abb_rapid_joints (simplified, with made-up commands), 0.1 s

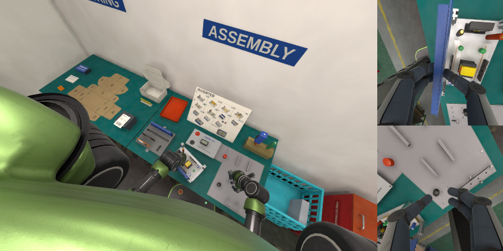R joints 3 -36 120 33 -59 122, 282 -180 149, 1 0 -100, -73 -69 -1, 30, tips 0 -24 145, 12 23 146, -12 23 147. L joints -19 -35 117 4 -52 172, 253 161 125, -15 8 -99, 89 -42 -17, 7, tips 0 13 144, 12 -12 146, -12 -12 146. Torso joints 810. Base. Camera 91 24 1016, 45 18 -87, 36 -93 0
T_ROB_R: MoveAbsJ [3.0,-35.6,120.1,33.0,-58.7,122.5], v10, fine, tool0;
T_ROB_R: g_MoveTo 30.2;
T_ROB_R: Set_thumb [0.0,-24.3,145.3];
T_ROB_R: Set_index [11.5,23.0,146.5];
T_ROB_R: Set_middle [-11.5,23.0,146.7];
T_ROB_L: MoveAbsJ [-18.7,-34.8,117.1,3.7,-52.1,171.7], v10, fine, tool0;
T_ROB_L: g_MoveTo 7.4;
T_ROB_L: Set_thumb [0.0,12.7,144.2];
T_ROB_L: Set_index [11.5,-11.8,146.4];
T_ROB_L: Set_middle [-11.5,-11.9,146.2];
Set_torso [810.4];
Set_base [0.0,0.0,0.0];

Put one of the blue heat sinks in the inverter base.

T_ROB_R: g_MoveTo 30.6;
T_ROB_R: Set_thumb [0.0,-24.6,145.1];
T_ROB_R: Set_index [11.5,23.3,146.4];
T_ROB_R: Set_middle [-11.5,23.3,146.6];
T_ROB_L: MoveAbsJ [-18.6,-34.6,116.3,3.8,-51.5,171.6], v40, fine, tool0;
T_ROB_L: g_MoveTo 0.0;
T_ROB_L: Set_thumb [0.0,-12.4,130.2];
T_ROB_L: Set_index [11.5,11.1,134.6];
T_ROB_L: Set_middle [-11.5,9.5,135.7];
Set_base [0.0,-0.1,0.0];
